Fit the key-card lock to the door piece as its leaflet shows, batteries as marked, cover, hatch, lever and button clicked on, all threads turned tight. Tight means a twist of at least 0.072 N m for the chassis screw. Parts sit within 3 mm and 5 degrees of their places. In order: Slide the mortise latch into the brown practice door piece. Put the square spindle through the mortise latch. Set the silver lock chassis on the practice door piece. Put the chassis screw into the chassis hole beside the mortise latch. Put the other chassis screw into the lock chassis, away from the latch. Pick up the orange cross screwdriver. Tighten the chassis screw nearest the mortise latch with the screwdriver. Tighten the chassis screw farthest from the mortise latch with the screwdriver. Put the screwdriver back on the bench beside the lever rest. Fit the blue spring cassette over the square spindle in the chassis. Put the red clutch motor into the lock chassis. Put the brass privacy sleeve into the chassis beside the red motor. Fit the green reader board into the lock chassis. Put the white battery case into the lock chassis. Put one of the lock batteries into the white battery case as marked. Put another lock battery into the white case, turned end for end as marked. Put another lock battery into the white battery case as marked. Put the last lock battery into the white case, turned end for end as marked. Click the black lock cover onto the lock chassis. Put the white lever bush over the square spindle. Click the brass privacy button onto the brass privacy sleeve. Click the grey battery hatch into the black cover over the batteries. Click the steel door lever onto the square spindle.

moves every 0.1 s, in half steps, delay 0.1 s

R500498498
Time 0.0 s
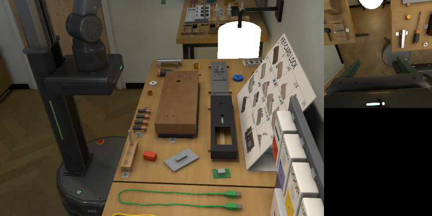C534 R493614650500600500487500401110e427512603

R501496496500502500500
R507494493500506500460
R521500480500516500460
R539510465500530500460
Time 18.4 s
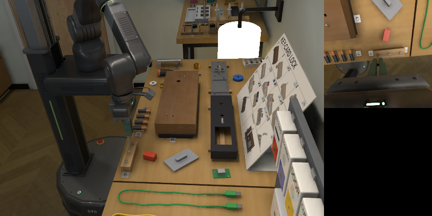C534 R457662454500600500485500401007e442536515

R517456540
R532458568
R545462590
R554464605502498500500
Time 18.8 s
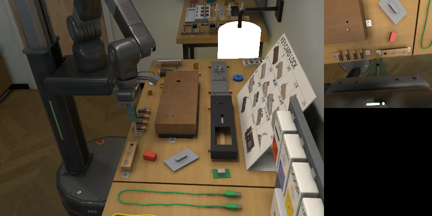C534 R462654464500600499485499401007e441530524

R555468610
R556474614
R556478616
R558484616
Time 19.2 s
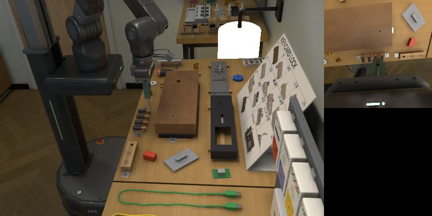C534 R475648487500600500486500401007e443522540

R558492616
R558496618
R558498618500498500500
R558500618
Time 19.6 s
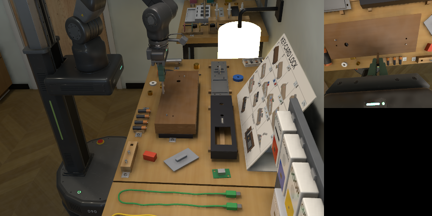C534 R487646512500600500486500401007e445518554

R558502614
R549504597
R539508577
R524512547
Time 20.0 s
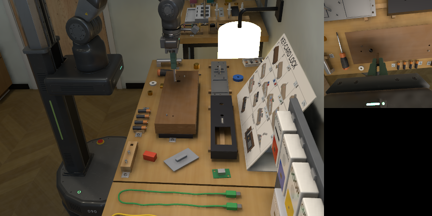C534 R499647534500600499487499401007e449517566

R512510524
R503504508
R500500502
hold
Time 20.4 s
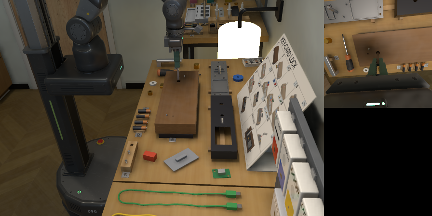C534 R501649538500600500487500401007e451518568

hold
R498500500
R498504500500502500500
R498506500
R500508500
R498510500
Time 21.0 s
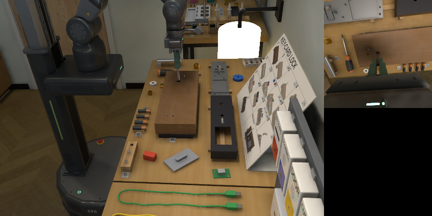C534 R501650538500600500486500401007e452518568

R498510500
R498510502
R498510502
R498510500
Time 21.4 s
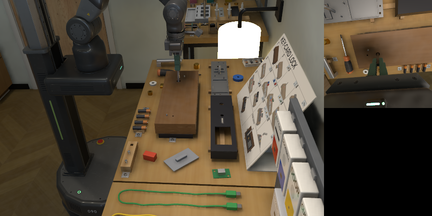C534 R501652538500600500486500401007e454519568

R498510500
R498510500
R498510500
R498510500
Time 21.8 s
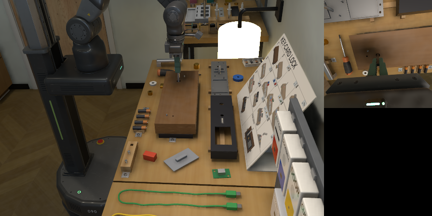C534 R501654538500600500486500401007e456520567

R498510500
R498508502
R498508500
R498508500
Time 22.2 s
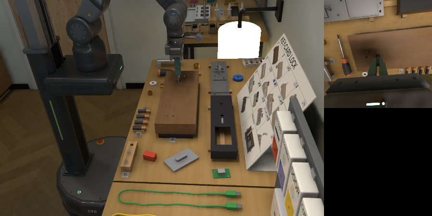C534 R501657538500600500486500401007e458521567

R498508500
R498506502
hold
hold
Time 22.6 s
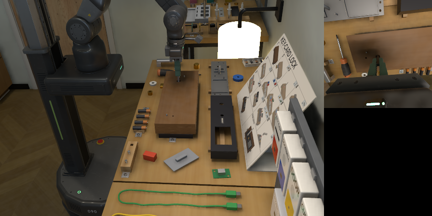C534 R501658538500600500486500401007e459522566

R498498500
hold
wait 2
R498500500500500500510
R498500500500500500509
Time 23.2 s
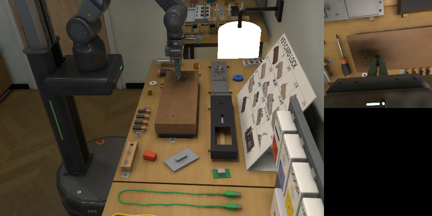C534 R501658538500600500486500401007e459522566

hold
hold
R498494502
R498486502
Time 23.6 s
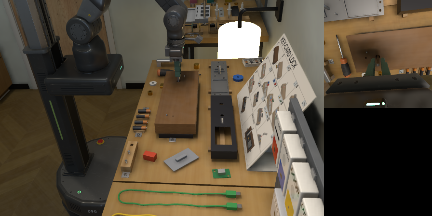C534 R501658538500600500486500401016e459522566

R498478500
R498470500
R500466502
R503472504
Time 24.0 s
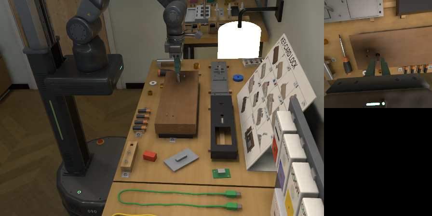C534 R501653538500600500486500401016e456520567

R510482509500500500510
R528486520
R550492534
R571506549
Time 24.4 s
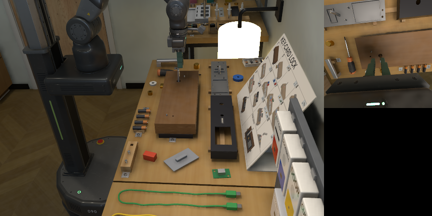C534 R504650540500600500486500401016e454519569

R585520559
R592530564
R594534565
R594536565
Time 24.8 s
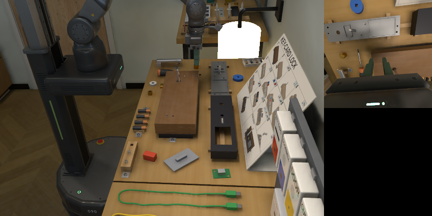C534 R524654553499600500486500401026e465525574

R589536562500498498500
R580532556
R566526546
R548518533
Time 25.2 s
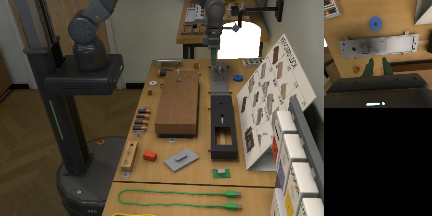C534 R543662566499600499487499401026e479535581

R528510520
hold
R500498500
hold
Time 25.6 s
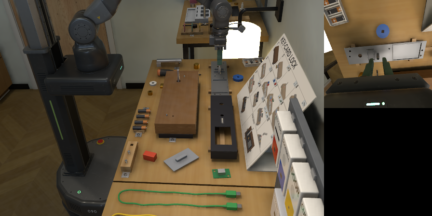C534 R548664570500600499487499401026e484540583

hold
hold
hold
hold
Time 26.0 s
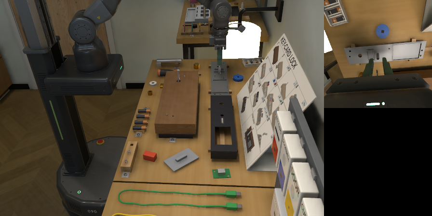C534 R548664569500600499487499401026e484540583

hold
hold
hold
hold
hold
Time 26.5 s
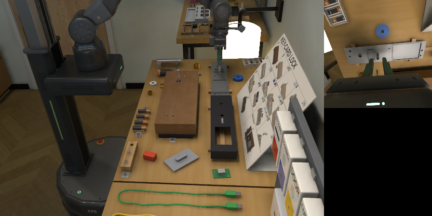C534 R548664569500600499487499401026e484540583

hold
hold
R498500498
R498506498
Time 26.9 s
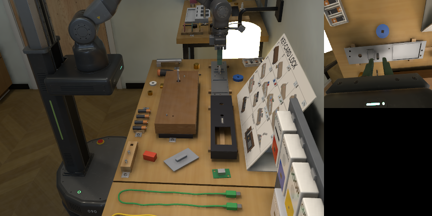C534 R548664569500600499487499401026e484540583

R498514500
R498526500
R498536500
R498536500
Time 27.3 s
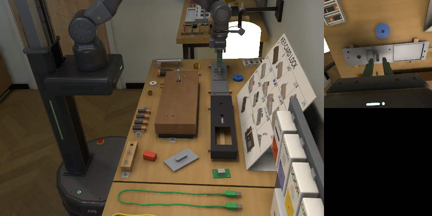C534 R548668569500600499487499401026e485542583

R498532500
R498522500
R498512500
hold
